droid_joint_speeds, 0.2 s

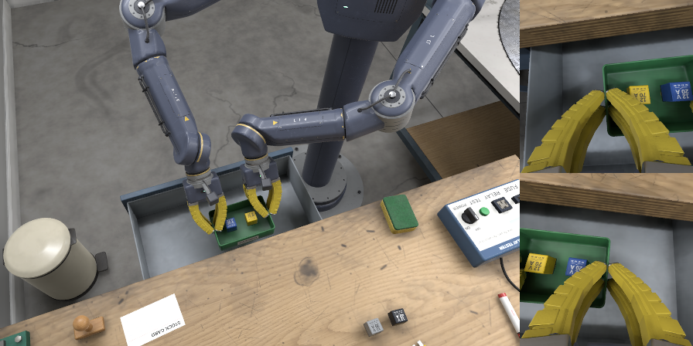R joints 82 50 -115 89 -116 29 14, 699 -314 841, 49 31 -82, 53 -85 0, 1. L joints 70 -18 -102 60 81 -111 -28, 618 -180 839, 47 30 -83, 52 -85 -1, 1. Camera 1111 -137 1809, -54 -8 -84, -19 98 3

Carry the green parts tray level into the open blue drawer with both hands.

[-0.29, -0.16, 0.00, -0.32, 0.00, -0.28, 0.05, 1.00, -0.26, -0.09, -0.13, -0.38, -0.35, 0.40, -0.25, 1.00]
